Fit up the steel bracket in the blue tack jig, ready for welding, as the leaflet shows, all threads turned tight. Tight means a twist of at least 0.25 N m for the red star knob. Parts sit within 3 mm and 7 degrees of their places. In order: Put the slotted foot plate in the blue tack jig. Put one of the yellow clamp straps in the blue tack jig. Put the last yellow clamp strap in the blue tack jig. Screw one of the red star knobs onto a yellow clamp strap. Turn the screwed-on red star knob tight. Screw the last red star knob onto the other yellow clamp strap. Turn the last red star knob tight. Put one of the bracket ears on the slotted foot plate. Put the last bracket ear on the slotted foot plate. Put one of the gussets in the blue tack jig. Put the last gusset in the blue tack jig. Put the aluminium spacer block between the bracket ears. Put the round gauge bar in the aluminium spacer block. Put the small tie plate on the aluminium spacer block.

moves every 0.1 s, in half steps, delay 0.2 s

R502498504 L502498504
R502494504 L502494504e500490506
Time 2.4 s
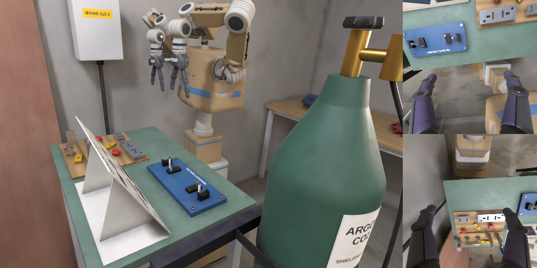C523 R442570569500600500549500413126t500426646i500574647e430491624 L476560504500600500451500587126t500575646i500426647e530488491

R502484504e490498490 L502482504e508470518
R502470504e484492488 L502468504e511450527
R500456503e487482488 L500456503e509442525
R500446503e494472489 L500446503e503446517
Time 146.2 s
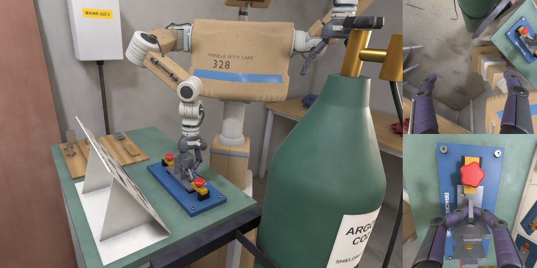C523 R490621445501599490418495442001t500492645i500510646e449518464 L594527441500600500402500518126t500575646i500426647e637452479

R500500500
R500502503500502500500
R500502503
R499504501
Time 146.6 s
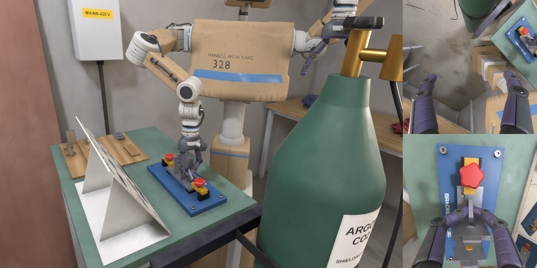C523 R490622444501600491418496443001t500492645i500510646e449518464 L594527441500600500402500518126t500575646i500426647e637452479

R499508501
R499510504
R499510504
hold
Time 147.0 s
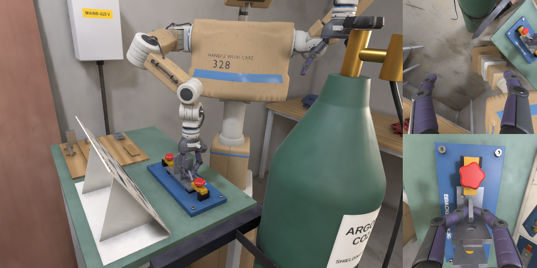C523 R491623444501600491417496444001t500492645i500510646e450519464 L594527441500600500402500518126t500575646i500426647e637452479

R499500501t500525485
hold
hold
Rt500519490i500467480
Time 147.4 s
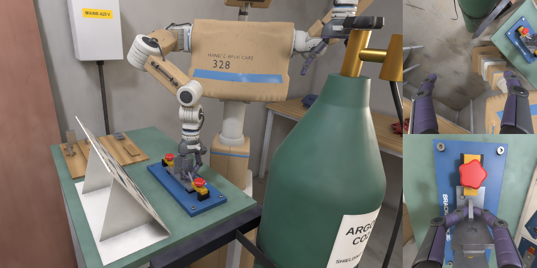C523 R490625444501600491418496444001t500492645i500510646e450520464 L594527441500600500402500518126t500575646i500426647e637452479

R499496501t500507497i500488495
Rt500499500i500501500
R500494503t500497500i500503500
R500484503t500496500i500504500
R499470501t500493500i500506500
R499444501i500504500
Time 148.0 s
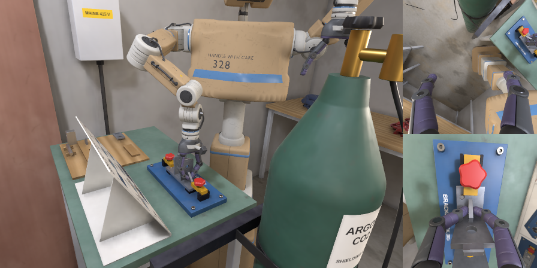C523 R490624444501600491417496444006t500490646i500512647e450520464 L594527441500600500402500518126t500575646i500426647e637452479

R499420504
R490404510501506501500
R476402516501516501500
R449430534504536501500
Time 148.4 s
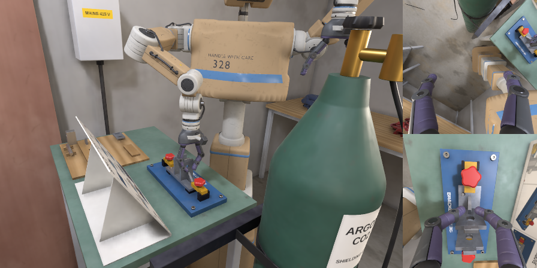C523 R491613444501600490418495444017t500483646i500517647e448512464 L594527441500600500402500518126t500575646i500426647e637452479

R422466550506554500500i500498500
R407492558506562500500i500499500
R404506561507564501500
R404512564507566501500
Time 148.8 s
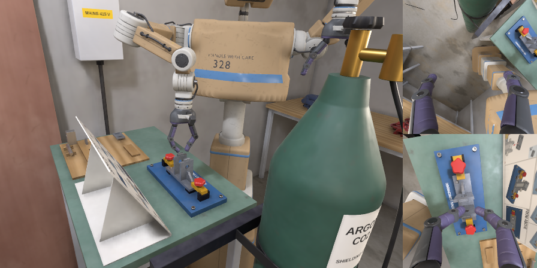C523 R480599451499600492406496466017t500483646i500517647e437502469 L594527441500600500402500518126t500575646i500426647e637452479

R407512561507566498500
R406512562507568498500
R406512562506566500500
R406512559504564498500
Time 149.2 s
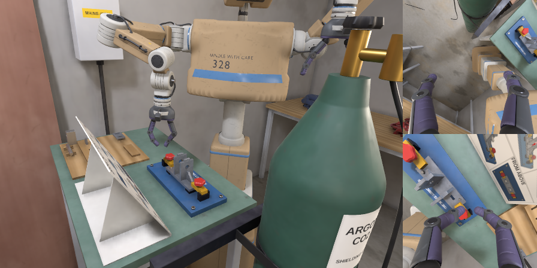C523 R460601463497600497401497513017t500483646i500516647e419505480 L594527441500600500402500518126t500575646i500426647e637452479

R404510561503566497500
R406510562503566497500
R408510559503564497500
R408512559504564496500
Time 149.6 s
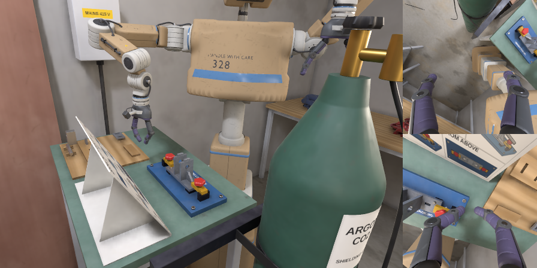C523 R439604476499600502419498559017t500483646i500516647e402508502 L594527441500600500402500518126t500575646i500426647e637452479

R408512559503564497500
R408510559503564497500
R408510559501564496500
R410510561500564497500
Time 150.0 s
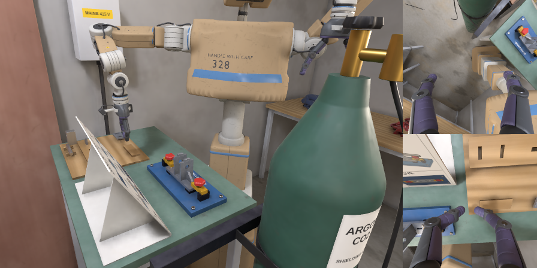C523 R419607489504600503457499590017t500483646i500516647e395512528 L594527441500600500402500518126t500575646i500426647e637452479

R410510561500564497500
R407510561500566497500
R407510561499566499500
R408510562499566499500e511510538
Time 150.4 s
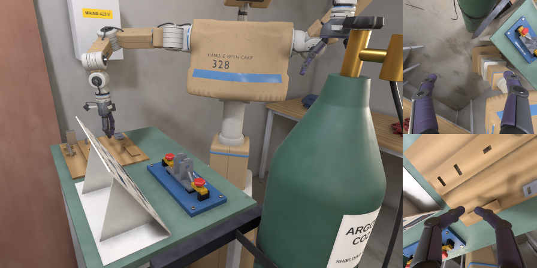C523 R399610502509600501504499600017t500483646i500516647e396514548 L594527441500600500402500518126t500575646i500426647e637452479

R408510559497564497500
R411510559496564499500
R413512561497562500500
R426518549497552500500
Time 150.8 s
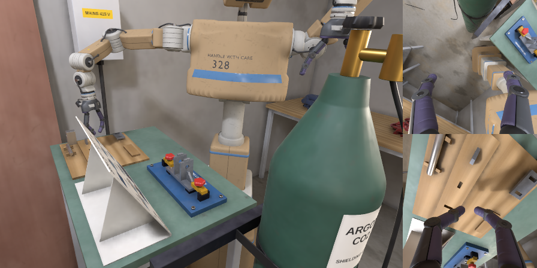C523 R378613514512599494551499586017t500483646i500516647e398516556 L594527441500600500402500518126t500575646i500426647e637452479

R443526537497542500500
R469528521499522501500
R493524507500506503500e492494479
R503512500
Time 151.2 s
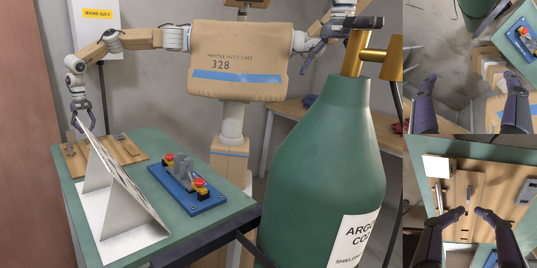C523 R361617525510599488581499559017t500483646i500516647e397516553 L594527441500600500402500518126t500575646i500426647e637452479

hold
R503498500
hold
hold
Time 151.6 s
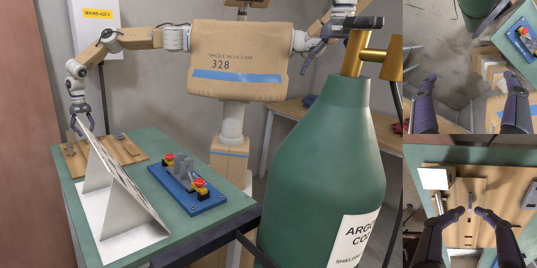C523 R360621525509599488582500557017t500483646i500516647e396515550 L594527441500600500402500518126t500575646i500426647e637452479

hold
hold
R504494501
R506494500
R506496500
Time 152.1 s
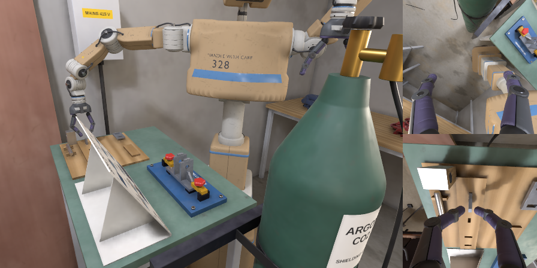C523 R360621525508599488582500557017t500483646i500516647e396515550 L594527441500600500402500518126t500575646i500426647e637452479

hold
hold
R503502500
R503510500
R501520501
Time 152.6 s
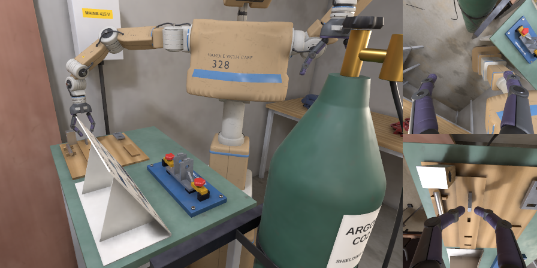C523 R361621525508599488582500557017t500483646i500516647e396515550 L594527441500600500402500518126t500575646i500426647e637452479

R500528503
R501524501
R503514500t500504500i500495500
R503506503
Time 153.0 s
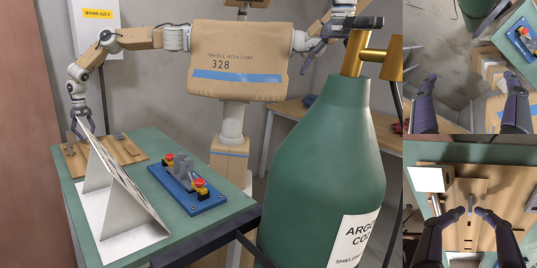C523 R360626525509599488582500557017t500483646i500516647e396517546 L594527441500600500402500518126t500575646i500426647e637452479

Rt500504500i500495500
R503498503t500504500i500495500
R501498501t500504500i500495500
R501500501t500504501i500499500
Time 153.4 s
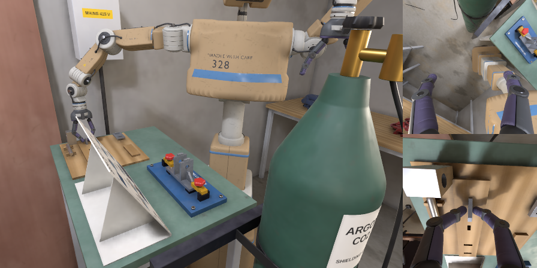C523 R361629525509599488582500557009t500487646i500512647e395517544 L594527441500600500402500518126t500575646i500426647e637452479

Rt500509496i500484492
Rt500519489i500469481
R504494501t500526482i500459470
R504482501t500526484i500461472
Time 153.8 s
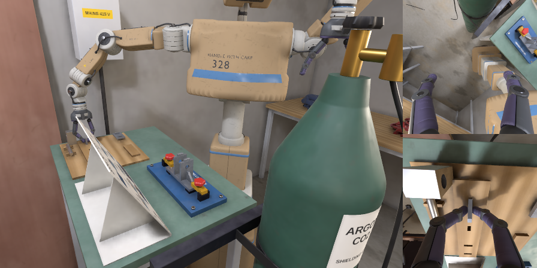C523 R360629525508599488582500557004t500490646i500510647e395518543 L594527441500600500402500518126t500575646i500426647e637452479

R506468500i500461472
R521454489500502500500e505478538
R543446480e507468542 Le498498496
R570456467 Le494498503
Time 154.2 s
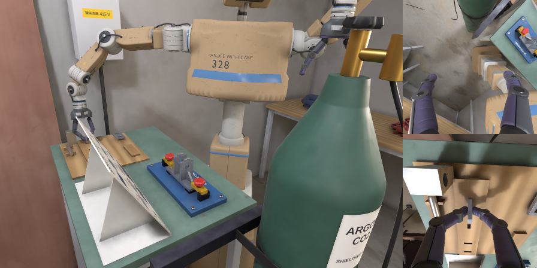C523 R361626525508599487582501557001t500491645i500509646e396516546 L594527441500600500402500518126t500575646i500426647e637452479

R591474453
R600484446
R602486447
R602486447
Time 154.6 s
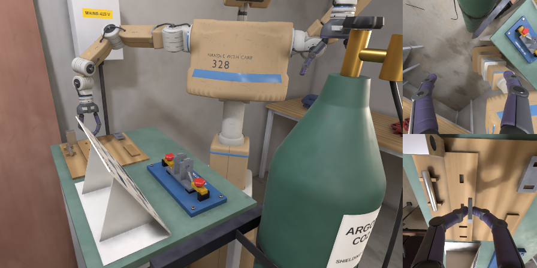C523 R374618518508599488583501556001t500491645i500509646e398511556 L594527441500600500402500518126t500575646i500426647e636452479

R605486447500498497500
R600486449
R600486449
R602486447500500500500
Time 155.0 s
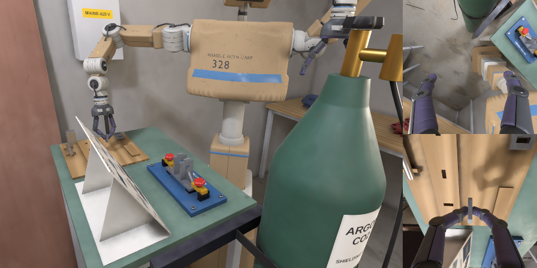C523 R396616506508599488582500557001t500491645i500509646e397511556 L594527441500600500402500518126t500575646i500426647e636451479

R600486449
R602486450
R600486449
R600486449
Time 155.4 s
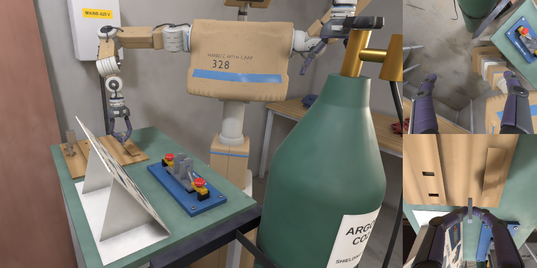C523 R417614495508599488582501557001t500491645i500509646e395514545 L594527441500600500402500518126t500575646i500426647e636451479

R600486449e513518378
R605486447e529518365
R600486449501500499500e543514367
R603486449e554504367
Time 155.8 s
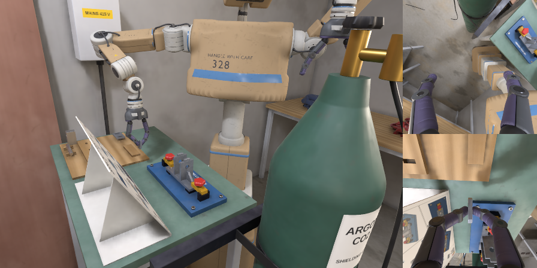C523 R439611483508599488582500557001t500491645i500509646e396519522 L594527441500600500402500518126t500575646i500426647e636452479

R599486450500500500500e570500373
R599492450
R596504450
R577530462
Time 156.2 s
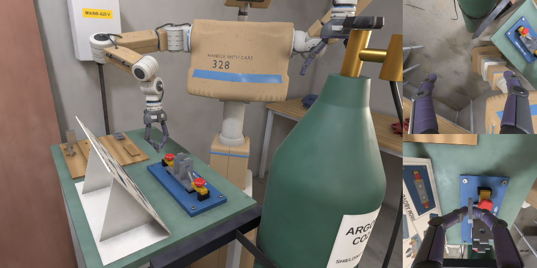C523 R460609472508599489582500557001t500491645i500509646e407520494 L594527441500600500402500518126t500575646i500426647e636452480

R550552479
R524552489
R507536498
R499516501
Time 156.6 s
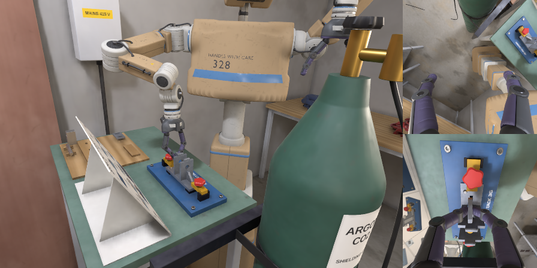C523 R476615463508599489582500557001t500491645i500509646e422526479 L594527441500600500402500518126t500575646i500426647e637451480

hold
hold
hold
hold
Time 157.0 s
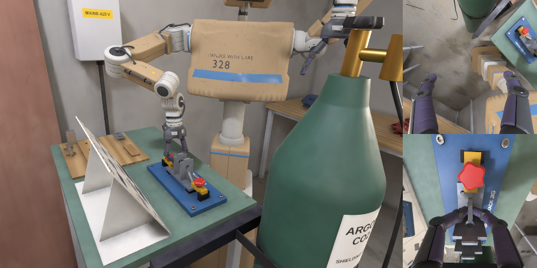C523 R477621463508599489582500557001t500491645i500509646e423530480 L594527441500600500402500518126t500575646i500426647e637451480

R499498504
R497498506
hold
hold
hold
